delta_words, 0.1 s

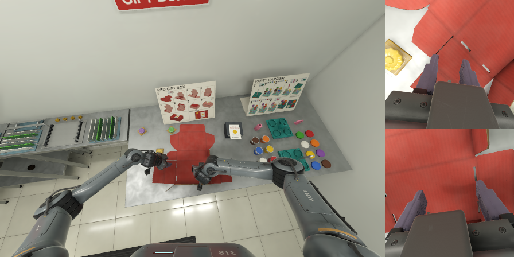R 52 871 112, 0 95 31, 100 0 0, 87. L -166 873 147, 30 95 10, 57 -9 -82, 39. Base. Head 0 66. Camera 1806, 0 91 41, 100 0 0

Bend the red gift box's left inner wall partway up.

R left 2 down 4 near 1 open 7 L left 34 down 6 near 5 tipnear 4 ccw 15 tipleft 3 close 39 B500500500
